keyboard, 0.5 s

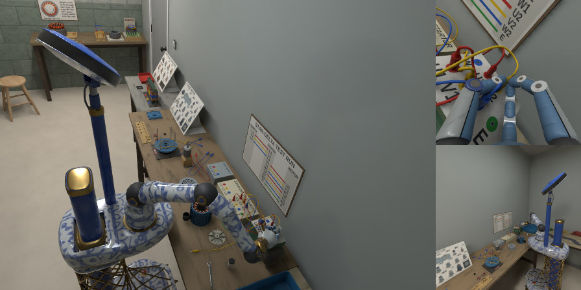R 419 1118 875, 61 26 75, 79 -14 -59, 3, tips 0 -12 146, 5 6 144, -5 7 144. Base. Camera 1302, 7 59 80, 99 -11 0

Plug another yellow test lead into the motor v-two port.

> f3 s1 k1 j1 x3 thumb 0 -14 11 index 16 8 17 middle -16 9 17
